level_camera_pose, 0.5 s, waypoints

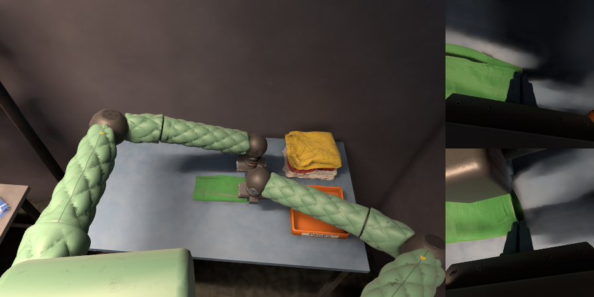R 96 1082 631, -7 97 25, 100 8 -2, 3. L 93 1083 720, -8 100 -5, 100 8 -2, 3. Base. Camera 1097, -1 77 63, 100 1 0
R524770408493597525600508498003 L523771430492600495600508498003 B500500500

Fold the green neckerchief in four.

R518764408501597524600500498005 L517764430500600494600500498005
